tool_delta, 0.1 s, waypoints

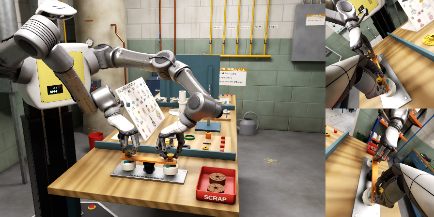R -139 452 1033, 0 100 0, 78 0 -62, 23, tips 15 30 134, 26 68 135, 7 70 135, -11 46 60. L 28 453 995, 0 100 1, 97 0 -23, 23, tips 16 -32 134, 26 -71 136, 6 -72 136, -10 -46 61. Base. Camera 1324, 0 26 96, 100 1 0

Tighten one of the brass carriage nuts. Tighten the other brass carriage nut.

R499499500500501442507t499496499i500506500m500506500r500499502 L500499499500499442507t499505499i500495500m500496499r500501502 B500500499
